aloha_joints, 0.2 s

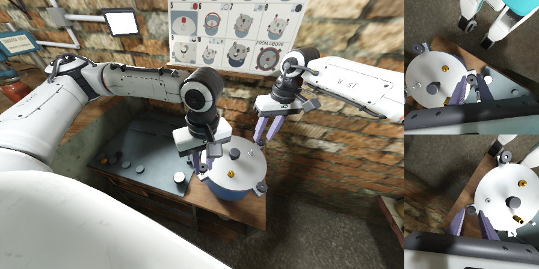R joints 96 7 -94 61 -83 90 -158, 551 -28 197, 0 0 -100, -53 85 0, 41. L joints 92 39 -85 126 94 -94 133, 341 123 195, 0 -1 -100, -72 69 -1, 30. Torso joints 318. Base. Head 25 46. Camera 143 34 567, 63 29 -72, 42 -91 0
[1.597, 0.686, -1.483, 2.196, 1.644, -1.637, 2.325, 0.23, 1.678, 0.125, -1.643, 1.073, -1.449, 1.570, -2.758, 0.32, 0.318, 0.000, 0.000, 0.000, 0.436, 0.805]

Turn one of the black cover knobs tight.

[1.596, 0.687, -1.484, 2.198, 1.642, -1.636, 2.325, 0.12, 1.678, 0.122, -1.642, 1.069, -1.449, 1.571, -2.761, 0.32, 0.318, 0.000, 0.000, 0.000, 0.436, 0.804]
